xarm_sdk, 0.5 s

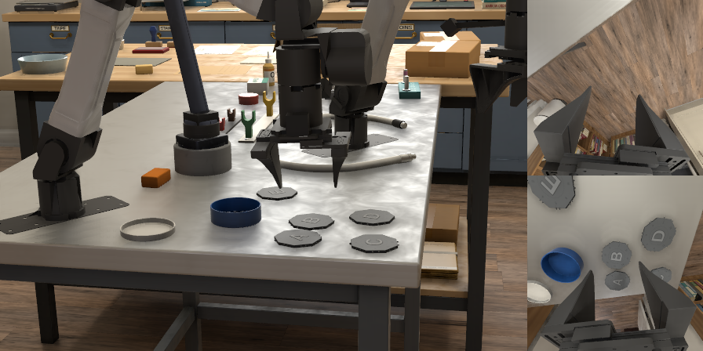R 340 -54 63, 3 2 -100, 73 68 3, 75. L 396 295 130, 1 -1 -100, 4 100 -1, 75. Camera 1235 -834 413, -76 59 -28, 62 78 -3
right.set_servo_cartesian([340.2, -54.0, 63.4, 178.1, 0.2, 133.1])
right.set_gripper_position(850)
left.set_servo_cartesian([396.4, 295.4, 130.4, -179.7, 0.9, 177.9])
left.set_gripper_position(850)

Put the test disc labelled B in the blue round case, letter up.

right.set_servo_cartesian([344.7, -53.2, 17.6, 180.5, -0.7, 133.2])
left.set_servo_cartesian([396.5, 295.2, 130.4, -179.7, 0.9, 177.9])
